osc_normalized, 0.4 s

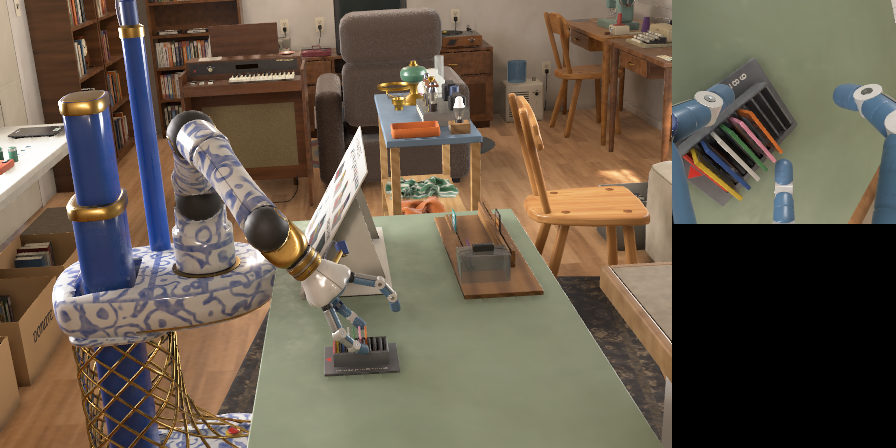R 374 -564 68, 66 -5 -75, 30 -90 32, 89, tips 0 -52 146, 45 26 146, -45 26 147. Base. Camera 212 -1922 721, 8 94 -32, 99 -10 -6

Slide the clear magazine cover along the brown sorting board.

[0.081, 0.104, 0.330, 0.000, 0.000, 0.000, -0.25, 0.000, 0.000, 0.000, 0.000, 0.000, 0.000, 0.000, 0.000, 0.000, 0.000, 0.000, 0.000]
